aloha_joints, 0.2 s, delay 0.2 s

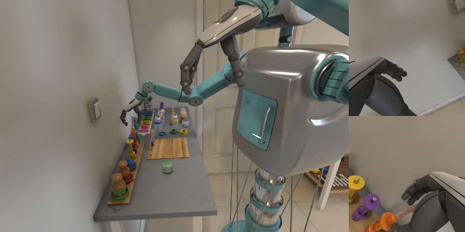R joints 43 33 -12 77 35 -75 4, 601 -388 176, 1 1 -100, 100 -2 1, 52, tips 15 14 124, 24 80 125, 6 80 125. L joints 108 53 -56 121 86 -110 63, 396 231 492, 0 0 -100, -100 0 0, 96, tips 15 12 123, 21 -106 124, 4 -106 125. Torso joints 412. Base. Camera 550 569 570, -18 -91 -37, -98 22 -5
[1.877, 0.926, -0.985, 2.109, 1.496, -1.913, 1.100, 1.00, 0.015, 0.012, 0.123, 0.021, -0.106, 0.124, 0.004, -0.106, 0.125, 0.758, 0.583, -0.215, 1.344, 0.603, -1.305, 0.073, 0.54, 0.015, 0.014, 0.124, 0.024, 0.080, 0.125, 0.006, 0.080, 0.125, 0.412, 0.000, 0.000, 0.000]

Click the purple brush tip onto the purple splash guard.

[1.877, 0.926, -0.985, 2.110, 1.496, -1.913, 1.101, 1.00, 0.015, 0.012, 0.123, 0.021, -0.106, 0.124, 0.004, -0.106, 0.125, 0.737, 0.674, -0.151, 1.609, 0.664, -1.538, 0.168, 0.57, 0.015, 0.012, 0.124, 0.024, 0.081, 0.125, 0.006, 0.082, 0.125, 0.412, 0.000, 0.000, 0.000]
